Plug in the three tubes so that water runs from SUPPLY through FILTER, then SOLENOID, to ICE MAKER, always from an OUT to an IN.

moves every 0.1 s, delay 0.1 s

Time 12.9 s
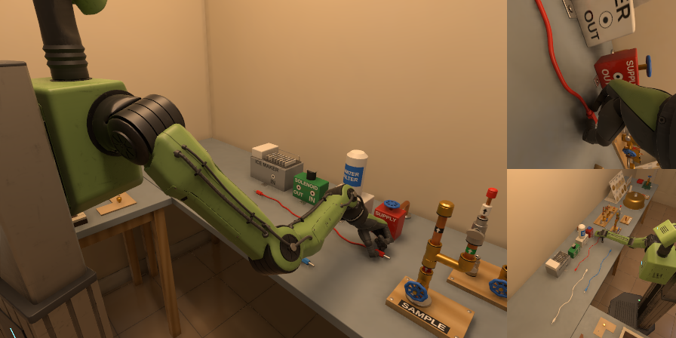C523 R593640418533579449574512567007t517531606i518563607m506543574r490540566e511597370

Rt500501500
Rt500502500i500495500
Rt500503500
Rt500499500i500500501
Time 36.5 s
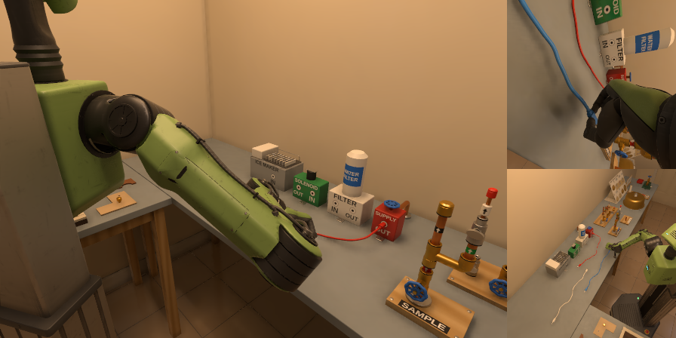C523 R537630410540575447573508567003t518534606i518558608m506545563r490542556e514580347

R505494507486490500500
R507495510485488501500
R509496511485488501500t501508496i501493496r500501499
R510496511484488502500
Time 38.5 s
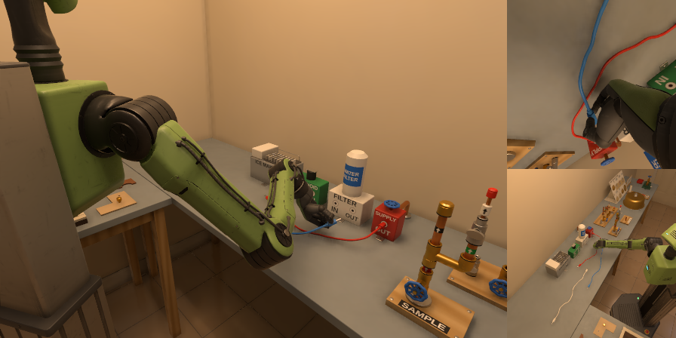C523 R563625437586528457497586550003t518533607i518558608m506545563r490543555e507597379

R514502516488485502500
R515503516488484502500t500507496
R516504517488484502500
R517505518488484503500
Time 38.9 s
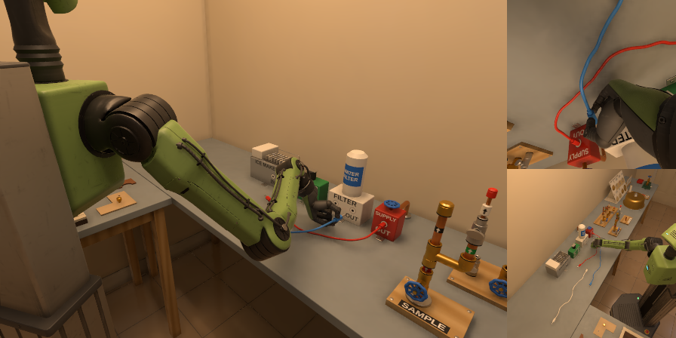C523 R570626444593525473485593532003t518534606i518558608m506545563r490543555e507597386

R516505517491488502500
R514506515496493502500
R510505511
hold
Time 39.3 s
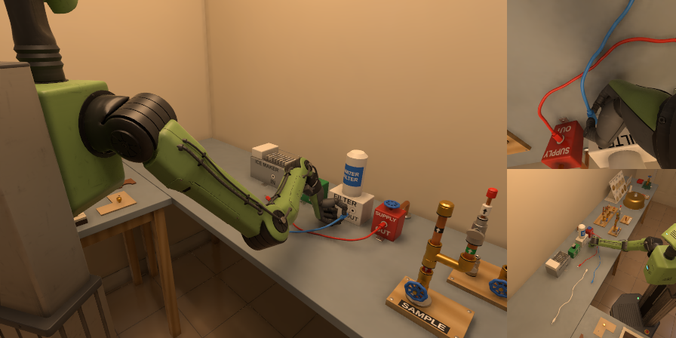C523 R576628451595526484478595520003t518533606i518558608m506545563r490543555e507596393

hold
hold
R499500500500500500500
R500500501500499500500
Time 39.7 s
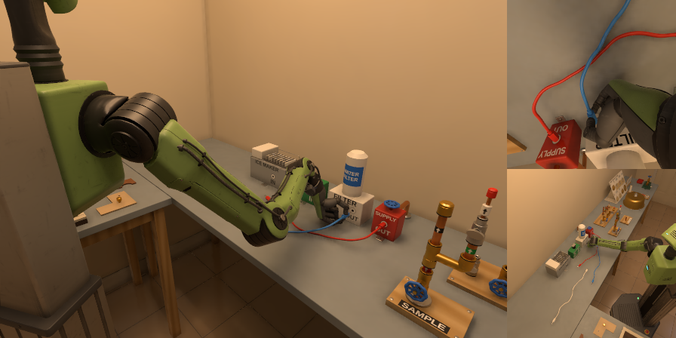C523 R577629451595526484477595520003t518533606i518558608m506545563r490543555e507596393

R503501503500496499500
R505501505500494498500
R505500505
R504500504
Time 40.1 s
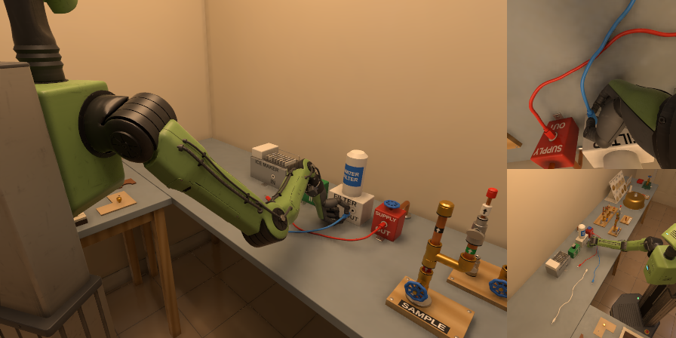C523 R579629453596524490478596519003t518533606i518558608m506545563r490543555e507596393

R504500505
R504499504
R502499503500500500500
hold
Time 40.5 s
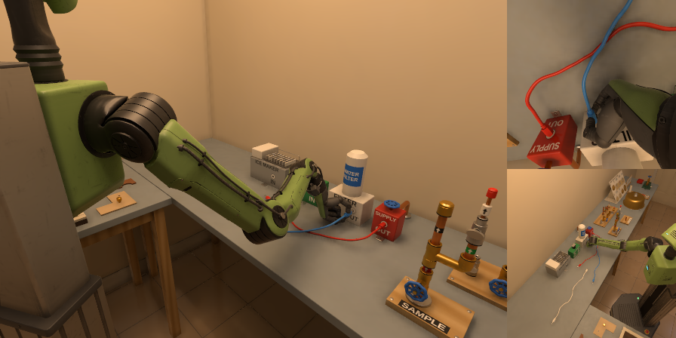C523 R580629454596525490478596519003t518534606i518558608m506545563r490543555e507596395

hold
hold
R500500500500500500500t500511494i502490494m500500501r500499501
R501500501t501516491i503485491
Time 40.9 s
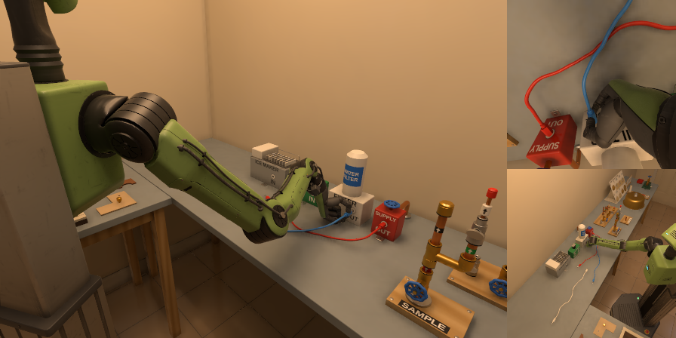C523 R580629455596525490477596519003t518534606i518558608m506545563r490543556e507595395

R502499502i503485490
R502499502t501517490i503484490m500500499
R503500503t501520488i503481488r500501500
R504500503t502524485i504478485
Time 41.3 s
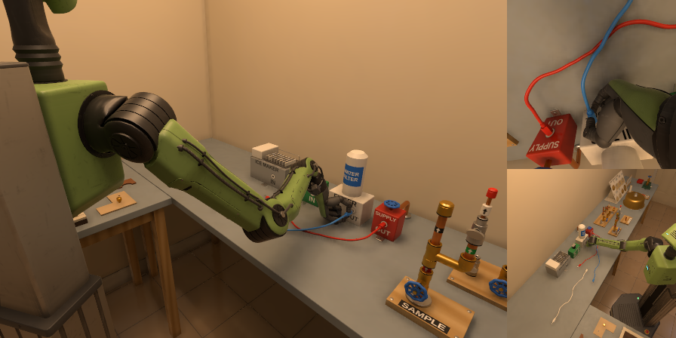C523 R581629455596525490477595519003t518534606i520558608m506545563r490543556e507595396

R505500504t502526482i504476482
R505499505t503529479i506474479
R506499505501500500500t504532475i507472475
R505499504t504532473i507471473
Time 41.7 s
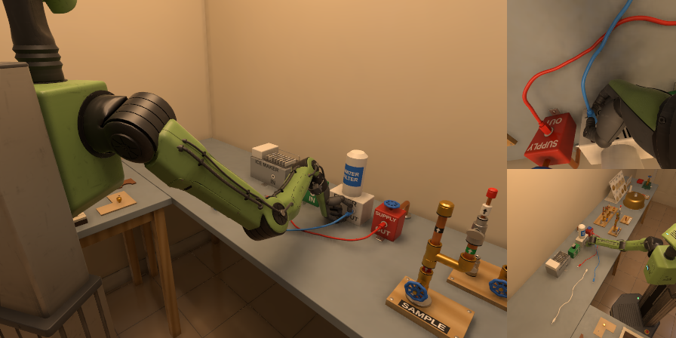C523 R582629456596525490477595519002t519534607i519559608m506545563r490543556e507595397

R505499504r500500499
R505499504t503531474i508469473
R505500504
hold
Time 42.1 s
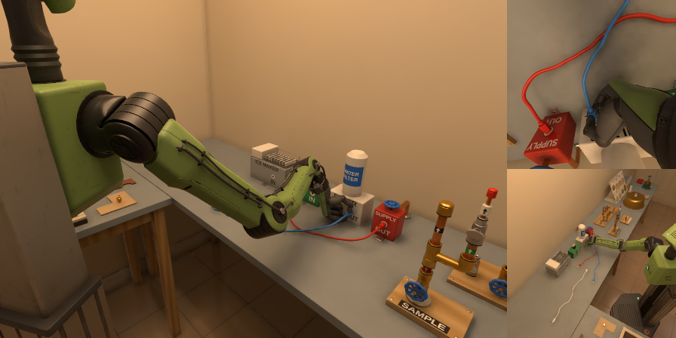C523 R582628456596526490477595519001t520537606i518561607m506545563r490543555e507594398

hold
Rt502529476
hold
R502500502500500500500
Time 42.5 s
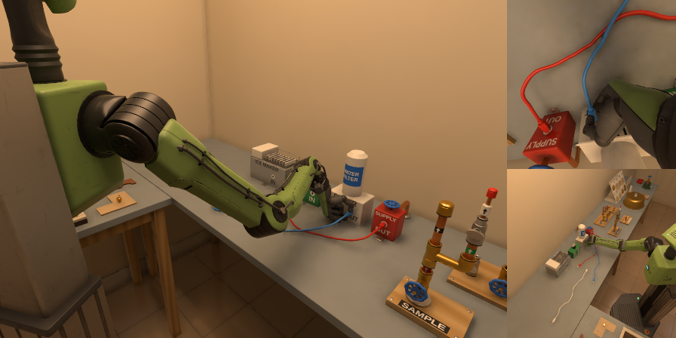C523 R583628457596526490477595520001t521537606i518561607m506545563r490543555e507594399

hold
hold
hold
R499501499t500523483i506473481
R496502497500501500500t500509495i502489495
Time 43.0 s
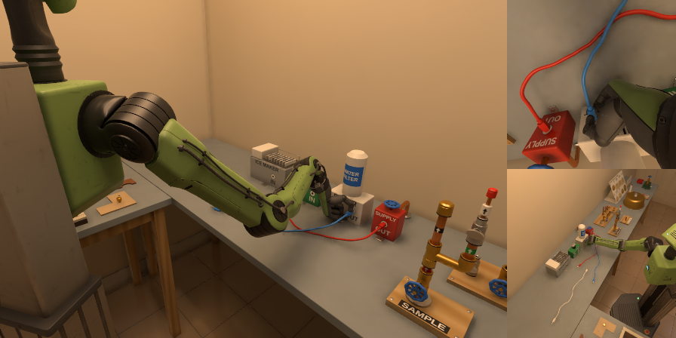C523 R583628457596526490477595520001t520537606i518561607m506545563r490543555e507594399

R496502496500506503500t500499500i500501500
R497502496501512506500t501499499i500503499
R498501496501516507500t501497499i499505499
R499501497501516507500t501497499i499505500
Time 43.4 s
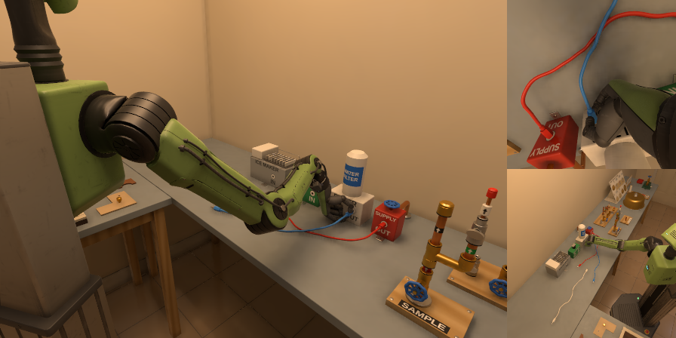C523 R582629455592532477474593524005t520534606i518563607m506545563r490543555e507592403

R500501498501516507500t499494500i500502500m500499505r500498504
R500501498501515506500t498495500m500499506r500497506
R497500496501509503500t498497500m500500506r500498508
R495500495500504501500t498500500m500500506r500499507
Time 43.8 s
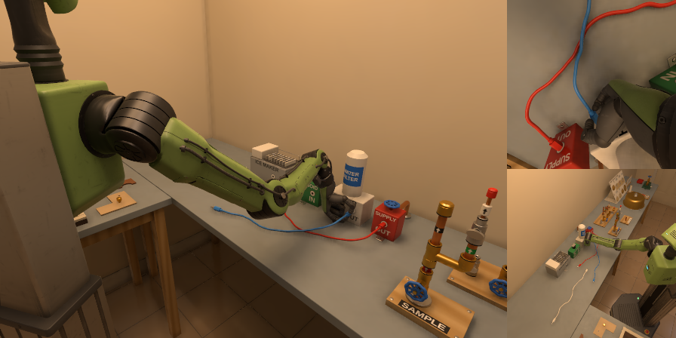C523 R581630453583539461472591531011t519529606i518565607m506544568r490540561e508589409

R497500496499501500500m500500505r500500506
Rm500499504r500500503
Rm500500502r500500501
hold
Rt500504500i500497500m500500501
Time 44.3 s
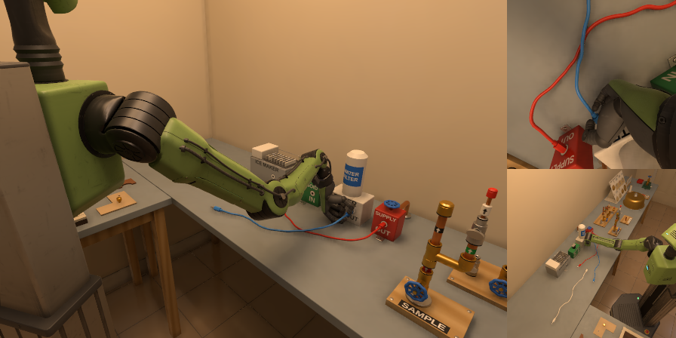C523 R580630452583539460472591531010t518529606i518565607m506543574r490540566e508589409

Ri500496500
Rt500504500i500496500
Ri500496500
Rt500502500i501496500
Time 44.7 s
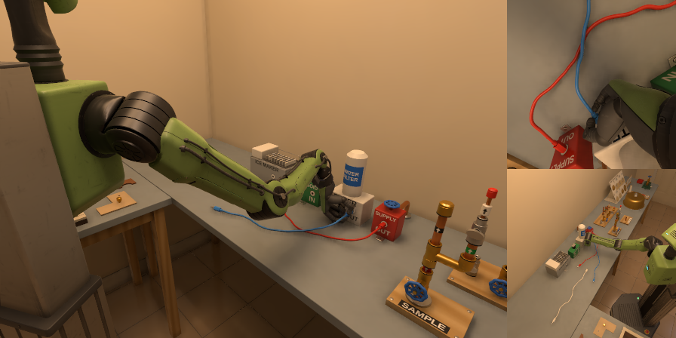C523 R580630452583539460472591530004t518533606i518561607m506543574r490540566e508589409

Ri501496500
R499500500t500502500i501495500
Rt500497500i500495500
Rt501508495i501492495m500500499r500500498
Rt502516491i503487491m500500497r500500497
